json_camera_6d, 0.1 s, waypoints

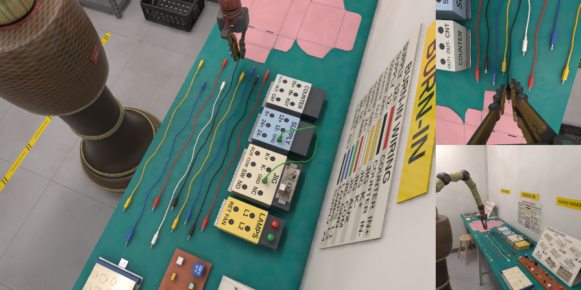R 77 -330 1028, 19 43 88, -95 -14 27, 10. Base. Camera 895, -5 -39 -92
{"arm": {"position": [0.077, -0.330, 1.028], "rotation": [-0.240, 0.892, -0.384, -0.952, -0.138, 0.274], "gripper": 0.010}, "base": [0.000, 0.000, 0.000]}

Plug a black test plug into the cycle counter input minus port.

{"arm": {"position": [0.091, -0.369, 1.012], "rotation": [-0.107, 0.876, -0.471, -0.943, 0.060, 0.328], "gripper": 0.000}, "base": [0.000, 0.000, 0.000]}
